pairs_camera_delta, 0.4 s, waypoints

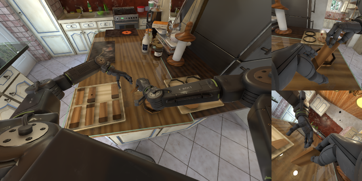R 13 -22 555, -20 18 96, -28 -95 13, 3, tips 12 28 104, 20 42 106, 5 45 105, -8 35 47, -18 35 43. L -66 -37 597, 35 93 11, -89 36 -27, 68, tips 12 1 105, 17 -79 106, 3 -79 105, -10 -80 102, -23 -81 89. Base. Head 18 52. Camera 610, 0 -61 -79

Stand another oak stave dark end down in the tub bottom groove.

R: position x=+65 y=-19 z=+4 rotation rx=-10.6 ry=+11.0 rz=+14.8 grip=-3 thumb thumb_x=+4 thumb_y=+14 thumb_z=-5 index index_x=-1 index_y=-3 index_z=-2 middle middle_x=+0 middle_y=-4 middle_z=-2 ring ring_x=-1 ring_y=+0 ring_z=-1 little little_x=+0 little_y=+0 little_z=+0 | L: position x=-51 y=+49 z=-16 rotation rx=+18.1 ry=-5.6 rz=+5.3 grip=-1 thumb thumb_x=+0 thumb_y=+0 thumb_z=+0 index index_x=+0 index_y=+0 index_z=+0 middle middle_x=+0 middle_y=+0 middle_z=+0 ring ring_x=+0 ring_y=+0 ring_z=+0 little little_x=+0 little_y=+0 little_z=+0 | base forward=+0 left=+0 turn_left=+0.0 | head pan=-0.1 tilt=-0.1
